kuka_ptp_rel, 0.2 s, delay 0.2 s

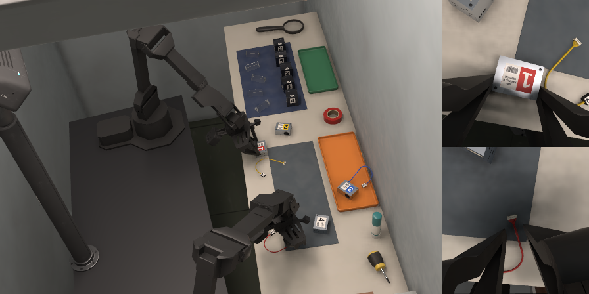R joints 48 31 88 -1 60 -145, 379 -119 21, 3 1 -100, 24 -97 0, 22. L joints 40 9 128 -25 27 -126, 372 260 20, 37 -6 -93, -12 -99 1, 49. Camera 203 -1044 1449, 3 68 -73, 97 -19 -14

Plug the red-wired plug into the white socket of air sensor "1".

R: PTP_REL {A1 0.00, A2 0.00, A3 0.02, A4 0.01, A5 -0.07, A6 0.00}
R: GRIP(22.5)
L: PTP_REL {A1 -0.02, A2 0.00, A3 -0.01, A4 0.09, A5 0.00, A6 -0.15}
L: GRIP(38.8)
